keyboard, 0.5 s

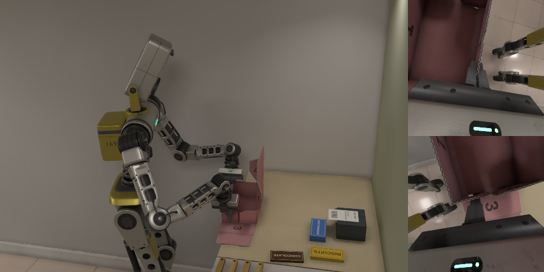R 42 1052 1586, 15 94 31, 96 -6 -28, 0. L 51 1056 1768, -14 84 -52, -97 -1 25, 2. Base. Camera 1897, -2 39 92, 100 6 0

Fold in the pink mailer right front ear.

R> a8 r2 w48 L> x2
